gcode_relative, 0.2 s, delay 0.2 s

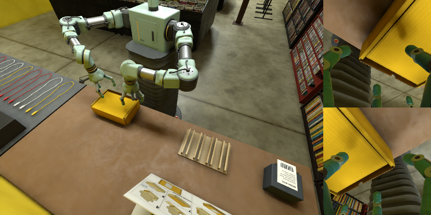R 466 -83 120, -13 13 -98, -84 -54 4, 108, tips 0 -66 147, 52 30 146, -52 30 147. L 426 117 121, -6 -17 -98, 98 -18 -3, 108, tips 0 64 146, 53 -31 147, -53 -31 147. Base. Camera 835 624 768, -53 -37 -76, -57 82 0

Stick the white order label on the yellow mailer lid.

T1 G91 G1 X24.9 Y-15.6 Z37.4 A-1.3 B-1.1 C-5.6 S74.6
T1 M100 (thumb) 0.0 2.0 -0.4
T1 M100 (index) -6.8 -4.1 0.0
T1 M100 (middle) 6.6 -3.4 -0.5
T2 G91 G1 X12.5 Y51.1 Z16.6 A-0.1 B-6.7 C0.7 S74.7
T2 M100 (thumb) 0.0 -1.1 -0.4
T2 M100 (index) -6.7 4.0 0.0
T2 M100 (middle) 6.4 4.0 0.0
